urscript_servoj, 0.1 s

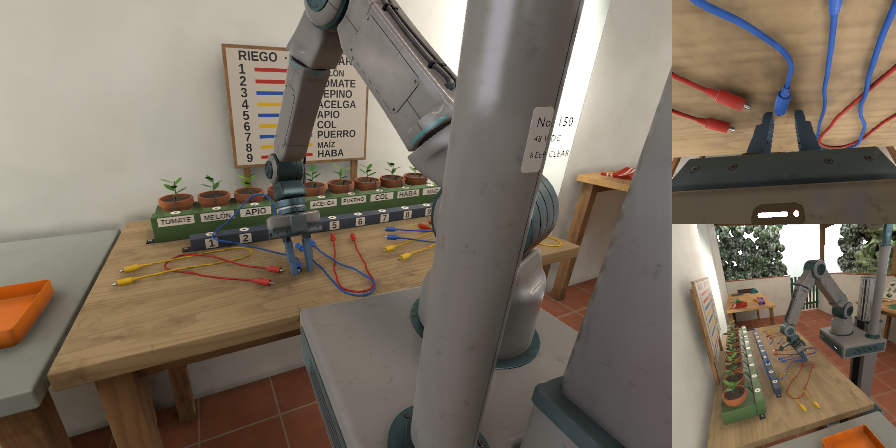R joints -24 39 -2 114 10 53 8, 391 165 17, -43 -5 -90, 11 -99 0, 26. Torso joints 507. Base. Camera -228 299 367, 88 -30 -36, -32 -95 1
servoj([-0.4170, 0.6770, -0.0374, 1.9833, 0.1795, 0.9256, 0.1370])
rq_move(195)
set_torso([0.507])
set_base([0.000, 0.000, 0.0000])

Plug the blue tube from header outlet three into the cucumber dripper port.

servoj([-0.3380, 0.7977, -0.0322, 1.8025, 0.2617, 1.1820, 0.1800])
rq_move(198)
set_base([0.000, 0.000, -0.0003])
